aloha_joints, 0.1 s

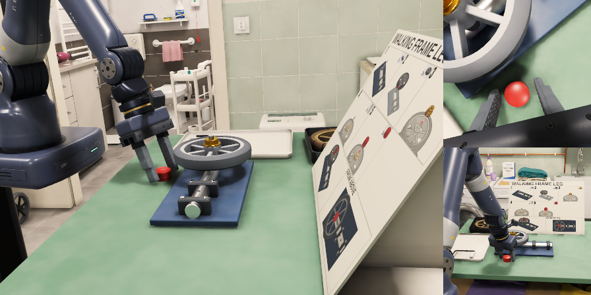R joints 13 34 111 -1 15 2, 470 -93 867, 33 -8 -94, -23 -97 0, 52. Torso joints 497. Base. Camera 869 -825 1170, -33 89 -30, 94 32 -7
[0.221, 0.593, 1.944, -0.021, 0.261, 0.032, 0.47, 0.497, 0.000, 0.000, 0.000]

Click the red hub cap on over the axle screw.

[0.221, 0.588, 1.949, -0.022, 0.261, 0.032, 0.11, 0.497, 0.000, 0.000, 0.000]
